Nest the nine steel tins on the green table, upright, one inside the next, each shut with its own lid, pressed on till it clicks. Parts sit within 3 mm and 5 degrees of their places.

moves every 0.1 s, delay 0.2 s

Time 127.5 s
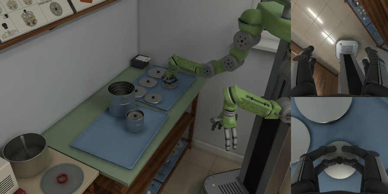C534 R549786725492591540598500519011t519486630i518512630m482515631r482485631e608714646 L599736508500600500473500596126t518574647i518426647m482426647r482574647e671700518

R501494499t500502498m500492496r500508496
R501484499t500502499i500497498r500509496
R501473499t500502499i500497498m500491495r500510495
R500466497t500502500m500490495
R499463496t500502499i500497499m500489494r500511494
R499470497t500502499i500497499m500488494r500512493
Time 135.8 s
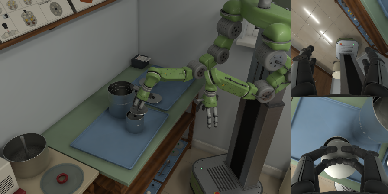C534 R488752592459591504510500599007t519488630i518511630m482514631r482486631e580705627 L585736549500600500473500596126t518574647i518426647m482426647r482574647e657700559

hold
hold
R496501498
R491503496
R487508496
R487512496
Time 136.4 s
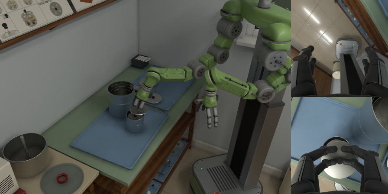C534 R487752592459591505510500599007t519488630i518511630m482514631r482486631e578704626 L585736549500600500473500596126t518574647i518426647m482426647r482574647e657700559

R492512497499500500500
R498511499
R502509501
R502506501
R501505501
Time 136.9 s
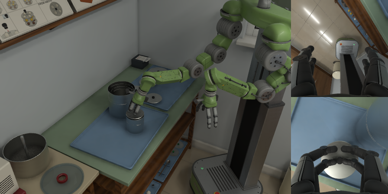C534 R482759590460591504510500599007t519488630i518511630m482514631r482486631e575703625 L585736549500600500473500596126t518574647i518426647m482426647r482574647e657700559

R500504500
R500507501
R500509501
R500511501
R501513501
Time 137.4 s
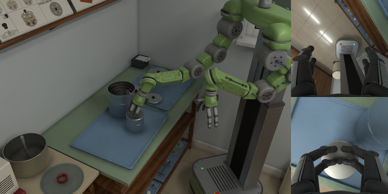C534 R482760590459591504510501599007t519488630i518511630m482515630r482486631e575703625 L585736549500600500473500596126t518574647i518426647m482426647r482574647e657700559

R501514502m500471479
R500515501m500471480
Rm500471481r500527480
R501515502m500471482r500527481
Rm500471483r500527482
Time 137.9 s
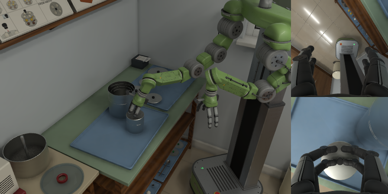C534 R482761590459591503510501599007t519488630i518511630m482516628r482486629e574702625 L586735549500600500473500596126t518574647i518426647m482426647r482574647e657700559

Rm500471484
Rm500471485r500527483
hold
R501514501m500471486r500527484
R501511501
R501507501m500471487r500527485
R501504501m500472487
R501502501r500527484
R501501501m500472486
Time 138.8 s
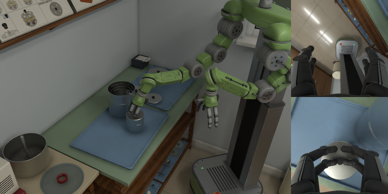C534 R482760590460592504510501599007t519488630i518511630m482515630r482486631e574702625 L585736549500600500473500596126t518574647i518426647m482426647r482574647e657700559

R501500501
R500498501
R500493501m500473483r500527480
R500483501m500473482
R500471501r500527478
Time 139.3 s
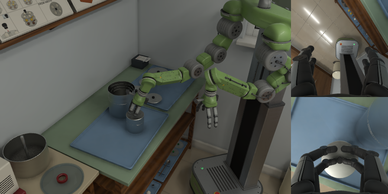C534 R482759590460592504510500599007t519488630i518511630m482514634r482486634e575703625 L585736549500600500473500596126t518574647i518426647m482426647r482574647e657700559

R499459504m500473479
R499452507500501500500r500527477
R497448510500502500500m500473477r500527476
R495448512500503499500
R494448514500503499500m500473476r500527476
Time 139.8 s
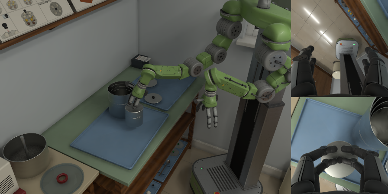C534 R481741592459591504511500599007t519488630i518511630m482514634r482486633e574697625 L585736549500600500473500596126t518574647i518426647m482426647r482574647e657700559

R493450516500503500500m500473475
R490453521500504500500
R488457527501505499500
R485465534501507499500
R482475540500508500500
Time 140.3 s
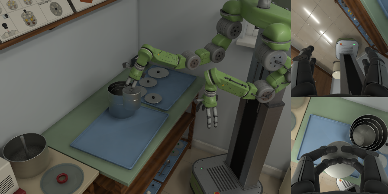C534 R476716601460591507517500598007t519488630i518511630m482515633r482487632e567685627 L585736549500600500473500596126t518574647i518426647m482426647r482574647e657700559

R481484544500508500500m500472476
R480489545500509500500
R481493543500509500500
R483496539500507500500
R487502530500506500500
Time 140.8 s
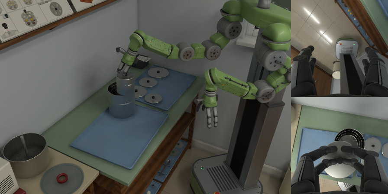C534 R465707624462591513532500595007t519488630i518511630m482515633r482486632e558676636 L585736549500600500473500596126t518574647i518426647m482426647r482574647e657700559

R492509521500504501500
R496511512500503501500
R499509506
R501503501
hold
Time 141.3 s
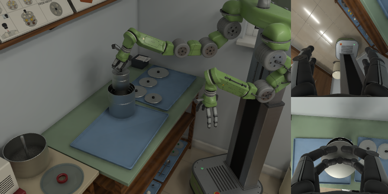C534 R458711637463591516540500591007t519488630i518511630m482515633r482486632e555676640 L585736549500600500473500596126t518574647i518426647m482426647r482574647e657700559

R503497499
hold
hold
hold
R503498499501500499500
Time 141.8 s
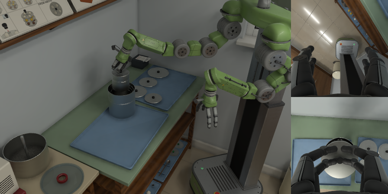C534 R459712637462591516540500592007t519488630i518511630m482515633r482486632e555677640 L585736549500600500473500596126t518574647i518426647m482426647r482574647e657700559

R504501499
R504509499
R504517500
R503521500
R502521500
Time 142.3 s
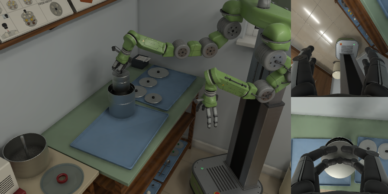C534 R459716637463591517540499592007t519488630i518511630m482515633r482486632e556680640 L585736549500600500473500596126t518574647i518426647m482426647r482574647e657700559

R503520500
R503519500
R502522500
R502528500
R502532500
